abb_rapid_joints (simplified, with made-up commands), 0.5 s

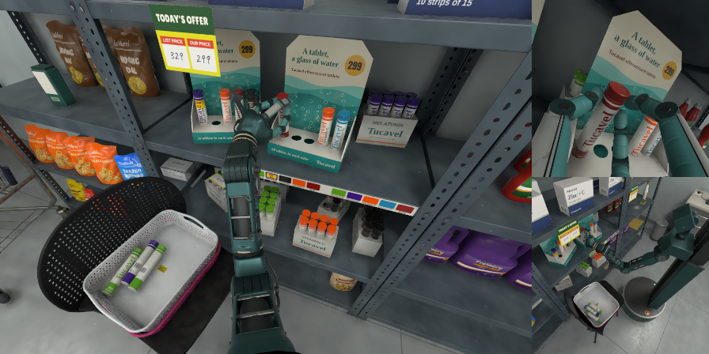R joints -18 37 105 -18 -42 97, 707 59 565, 80 -56 20, -57 -82 -6, 24, tips 0 -34 158, 13 7 152, -11 6 153. Torso joints 310. Base. Head 9 43. Camera 113 13 851, 73 12 -68, 16 -99 0
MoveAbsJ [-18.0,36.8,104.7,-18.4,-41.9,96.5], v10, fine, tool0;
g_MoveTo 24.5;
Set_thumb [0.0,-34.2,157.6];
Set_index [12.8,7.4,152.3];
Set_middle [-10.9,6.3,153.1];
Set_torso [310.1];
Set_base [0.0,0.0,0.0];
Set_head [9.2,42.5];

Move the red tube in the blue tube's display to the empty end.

MoveAbsJ [-17.5,37.6,103.7,-17.1,-44.6,96.6], v20, fine, tool0;
g_MoveTo 9.7;
Set_thumb [0.0,-25.5,155.9];
Set_index [10.3,5.5,151.3];
Set_middle [-5.0,2.9,149.9];
